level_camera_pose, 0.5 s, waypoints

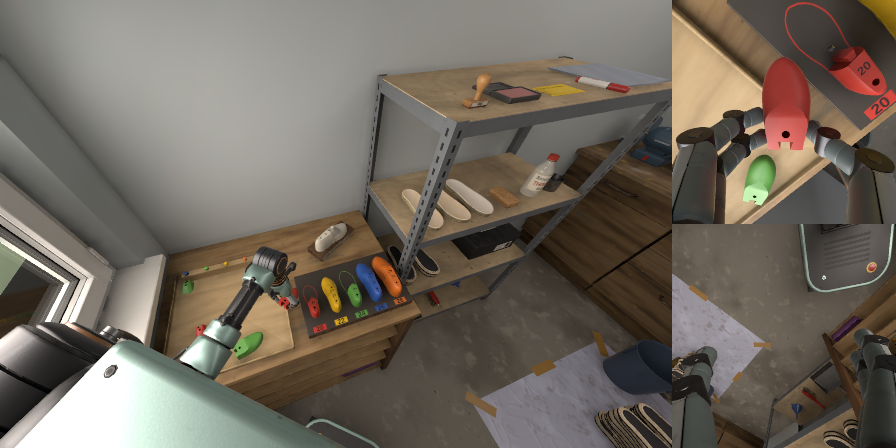R 309 743 -57, 10 99 -3, -87 10 48, 126, tips 0 -75 146, 12 74 147, -12 74 147. L -173 759 376, 1 100 2, 84 0 -54, 34, tips 0 27 145, 12 -26 147, -12 -21 146. Base. Camera 1680, 0 72 70, 100 0 0
R577686236510599497413510548126t500500500i500500500m500500500 L457690344501600502584500446034t500500500i500500500m500500500 B500500500

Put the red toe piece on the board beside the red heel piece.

L474689351499600503598500518019t500483495i500514496m500512496
